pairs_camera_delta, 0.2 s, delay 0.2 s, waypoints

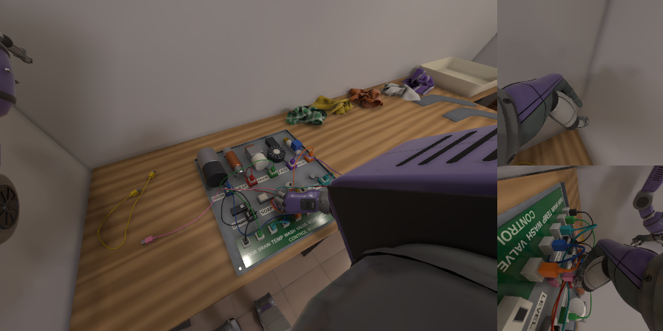R 109 106 565, -36 -13 92, -93 15 -34, 0, tips 15 37 124, 17 54 125, 7 44 74, -10 40 65. L -513 -233 359, -16 -3 99, 97 -19 16, 13, tips 15 -27 125, 15 -66 125, 6 -43 74, -10 -40 66. Base. Head -28 50. Camera 1408, 0 -64 -76

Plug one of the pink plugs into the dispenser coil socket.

R: position x=+2 y=+5 z=+6 rotation rx=+0.0 ry=+0.3 rz=+0.2 thumb thumb_x=+2 thumb_y=+16 thumb_z=-6 index index_x=+3 index_y=-16 index_z=-7 middle middle_x=+0 middle_y=+0 middle_z=-6 ring ring_x=+0 ring_y=+0 ring_z=-4 | L: position x=+0 y=+0 z=+0 rotation rx=-0.2 ry=+0.1 rz=-0.1 grip=+1 thumb thumb_x=+0 thumb_y=+0 thumb_z=+0 index index_x=+0 index_y=+0 index_z=+0 middle middle_x=+0 middle_y=+0 middle_z=+0 ring ring_x=+0 ring_y=+0 ring_z=+0 | base forward=+0 left=+0 turn_left=+0.0
